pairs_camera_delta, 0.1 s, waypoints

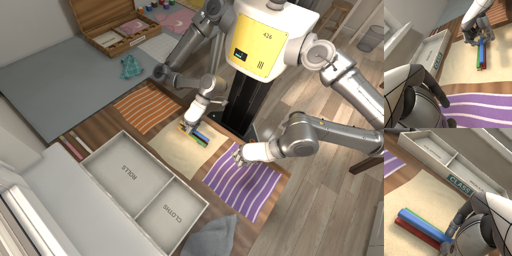R 7 10 886, -6 56 83, -65 61 -46, 1, tips 18 39 122, 19 64 123, 7 48 70, -11 45 62. L 198 126 727, -6 56 83, 99 10 1, 9, tips 17 -32 123, 18 -69 124, 7 -47 80, -11 -44 71. Base. Camera 774, 6 -56 -83

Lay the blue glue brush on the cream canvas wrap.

R: position x=-1 y=+2 z=+3 rotation rx=+0.2 ry=+0.1 rz=+0.3 grip=-1 thumb thumb_x=+0 thumb_y=+5 thumb_z=-1 index index_x=+1 index_y=-5 index_z=-1 middle middle_x=+0 middle_y=+0 middle_z=+0 ring ring_x=+0 ring_y=+0 ring_z=+1 | L: position x=-1 y=+0 z=+0 rotation rx=-0.1 ry=-0.2 rz=-0.3 grip=-1 thumb thumb_x=+0 thumb_y=-1 thumb_z=+0 index index_x=+0 index_y=+0 index_z=+0 middle middle_x=+0 middle_y=+0 middle_z=+0 ring ring_x=+0 ring_y=+0 ring_z=-1 | base forward=+0 left=+0 turn_left=+0.0
